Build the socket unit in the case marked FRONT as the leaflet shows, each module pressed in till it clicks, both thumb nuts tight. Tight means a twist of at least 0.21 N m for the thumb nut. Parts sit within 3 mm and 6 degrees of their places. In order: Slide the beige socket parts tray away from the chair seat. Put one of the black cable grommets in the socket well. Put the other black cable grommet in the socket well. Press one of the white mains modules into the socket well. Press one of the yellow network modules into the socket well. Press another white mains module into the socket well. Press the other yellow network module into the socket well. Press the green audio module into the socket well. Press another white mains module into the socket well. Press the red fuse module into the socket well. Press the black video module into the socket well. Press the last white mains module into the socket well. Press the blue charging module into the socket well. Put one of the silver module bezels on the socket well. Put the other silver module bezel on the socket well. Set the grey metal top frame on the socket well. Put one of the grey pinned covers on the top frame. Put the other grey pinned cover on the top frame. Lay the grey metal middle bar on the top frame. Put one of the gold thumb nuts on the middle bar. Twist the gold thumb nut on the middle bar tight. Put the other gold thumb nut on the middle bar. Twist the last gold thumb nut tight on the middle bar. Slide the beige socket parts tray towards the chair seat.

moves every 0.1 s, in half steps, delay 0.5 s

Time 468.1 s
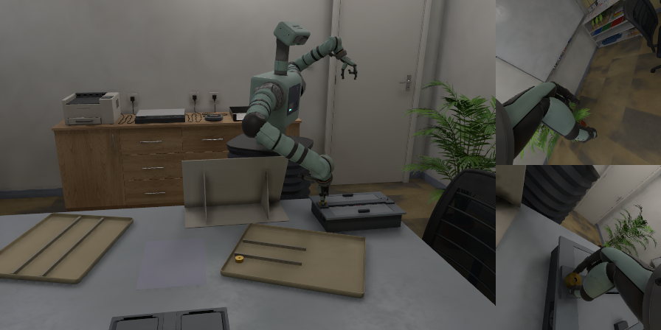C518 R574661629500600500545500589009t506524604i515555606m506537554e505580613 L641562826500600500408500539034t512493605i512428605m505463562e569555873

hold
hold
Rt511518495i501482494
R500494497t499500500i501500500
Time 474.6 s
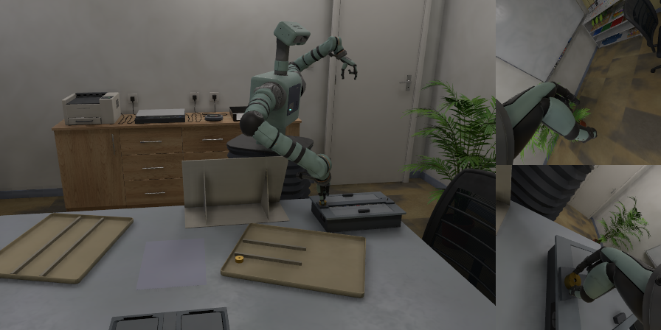C518 R574661630500600500552500586010t505524603i515554605m506538553e504579613 L641562826500600500408500539034t512493605i512428605m505463562e569555873

Rt506494501i498509499m500498506
Rt506497501i498504500m499499506
Ri499500500m499500505
R500498500500494500500t503501500i499497500m499501504
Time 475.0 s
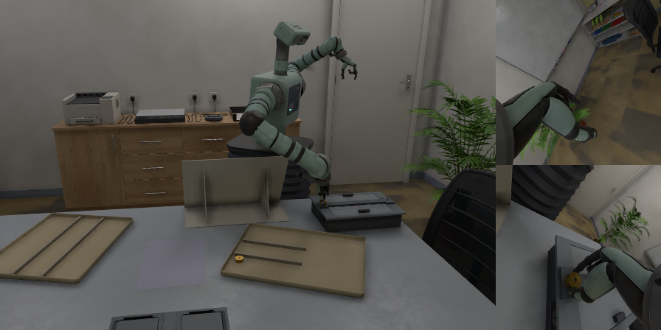C518 R574661629500600500552500585013t504522603i515558606m506538553e504578613 L641562826500600500408500539034t512493605i512428605m505463562e569555873

R500498500500468500500t502507499i500495499m500501502
R503498500500440500500t501501500i500499500m500500501
R504498499500428500500
R502496499500430500500
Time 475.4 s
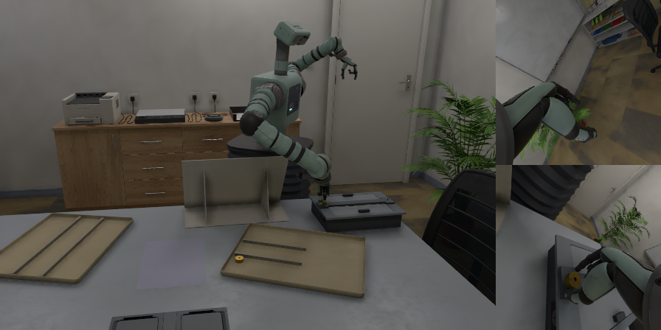C518 R574661629500600500552500585024t510515604i513566605m506536559e504578613 L641562826500600500408500539034t512493605i512428605m505463562e569555873

R500496500501456502500
hold
R496498501498496501500
hold
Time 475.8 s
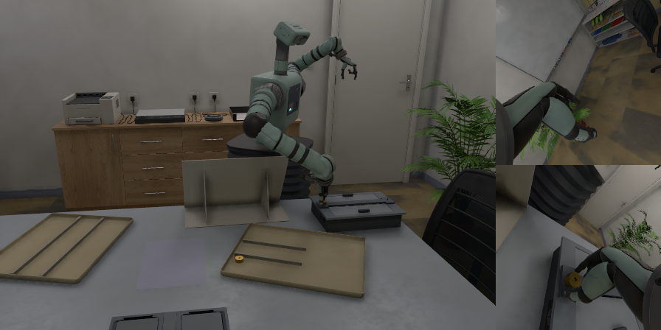C518 R574661629500600500530500595019t513518604i513562605m505537562e508581613 L641562826500600500408500539034t512493605i512428605m505463562e569555873

R498496501
R500496500t500502500i500497500
Rt500504500i500495500
Ri500495500
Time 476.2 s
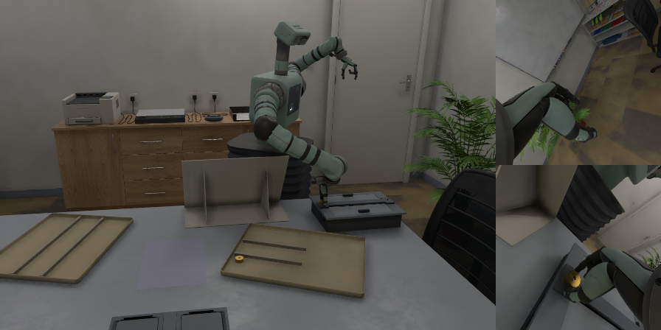C518 R575661629500600501498499600022t512516604i513564605m505536562e516583612 L641562826500600500408500539034t512493605i512428605m505463562e569555873

R498496501t500504500i500495500
Rt500504500i500495500
Ri500495500
Rt500501500i500499500
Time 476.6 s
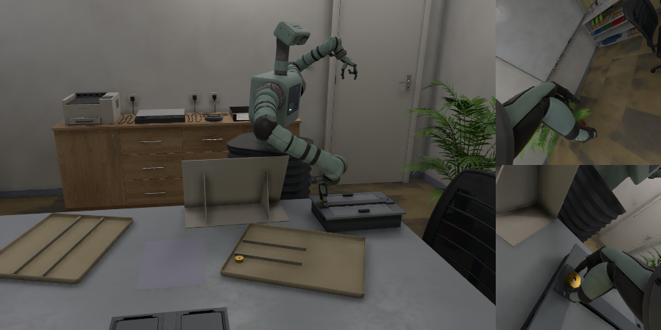C518 R575661629500600500497500600021t512516604i513563605m505536562e516583612 L641562826500600500408500539034t512493605i512428605m505463562e569555873

Rt501508498i501490497m500500499
Rt502518495i503481494m500500498
Rt503525491i504475489m500500497
Ri504476490
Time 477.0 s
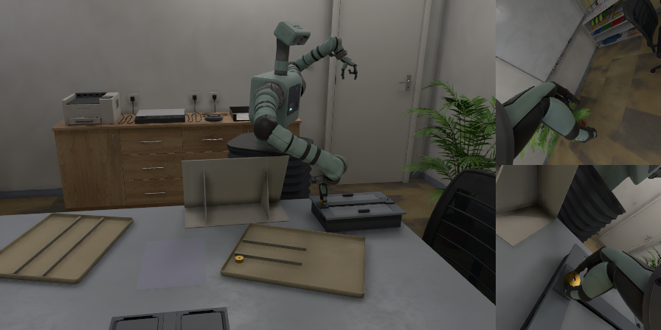C518 R575661629500600500497500600015t513520604i513558606m505536562e516582612 L641562826500600500408500539034t512493605i512428605m505463562e569555873

Rt502524491i504475489m500500497
R499498498i505475490
Rm500500497
Rt501524491
hold
Rm500500498
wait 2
R497498500500516500500m500501498
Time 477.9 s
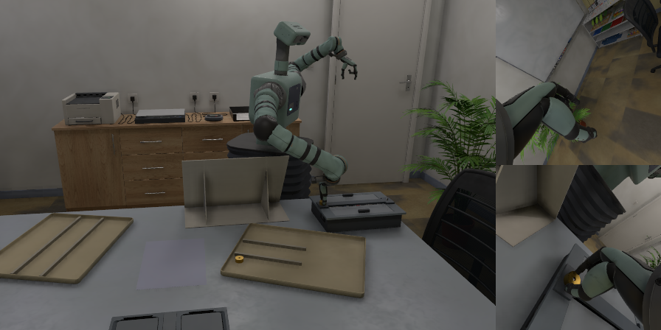C518 R575661629500600500497500600010t513523604i512556605m505536557e516583612 L641562826500600500408500539034t512493605i512428605m505463562e569555873

R497498500500532500500
R497498500500536500500
R498498501500536497500
R500498500500534497500
R500498500500532500500
R499498498500530500500t508523492
